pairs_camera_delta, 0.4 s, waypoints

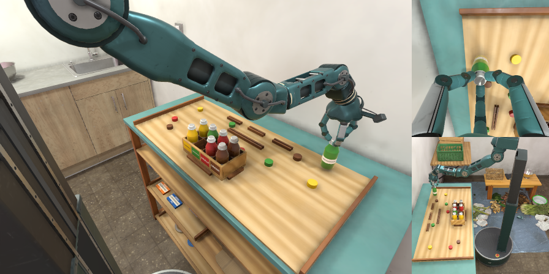R 431 8 722, 12 79 60, -98 20 -8, 19, tips 0 -19 152, 15 9 152, -15 9 151. Base. Camera 577, -4 -82 -57

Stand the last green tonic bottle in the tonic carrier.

position x=-86 y=-39 z=-7 rotation rx=-0.4 ry=-2.4 rz=-1.0 grip=-15 thumb thumb_x=+0 thumb_y=+14 thumb_z=-6 index index_x=-17 index_y=-9 index_z=-9 middle middle_x=+15 middle_y=-9 middle_z=-9 | base forward=+0 left=+0 turn_left=+0.0
